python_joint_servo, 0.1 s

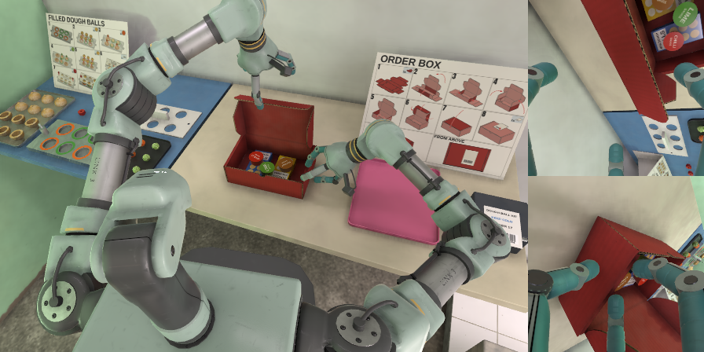R joints 67 44 -59 99 124 -83 -11, 531 -108 883, 9 69 -72, 10 71 70, 39, tips 0 -28 146, 24 14 147, -24 14 146. L joints 115 8 -86 63 127 -114 89, 634 26 1107, 41 -2 -91, -91 5 -41, 124, tips 0 70 147, 61 -35 146, -60 -35 146. Torso joints 250. Base. Camera -82 -161 1593, 62 19 -76, 20 -98 -8
right.servo_j([1.175, 0.765, -1.022, 1.726, 2.166, -1.451, -0.189])
right.gripper.move(0.039)
right.move_thumb(0.000, -0.028, 0.146)
right.move_index(0.024, 0.014, 0.147)
right.move_middle(-0.024, 0.014, 0.146)
left.servo_j([2.007, 0.146, -1.497, 1.095, 2.215, -1.987, 1.553])
left.gripper.move(0.124)
left.move_thumb(0.000, 0.070, 0.147)
left.move_index(0.061, -0.035, 0.146)
left.move_middle(-0.060, -0.035, 0.146)
torso.move(0.250)
base.move(0.000, 0.000, 0.000)

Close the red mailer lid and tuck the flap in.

right.servo_j([1.152, 0.762, -1.020, 1.722, 2.149, -1.437, -0.209])
right.gripper.move(0.040)
right.move_index(0.025, 0.014, 0.147)
left.servo_j([2.006, 0.145, -1.497, 1.094, 2.215, -1.987, 1.552])
left.move_middle(-0.060, -0.035, 0.147)
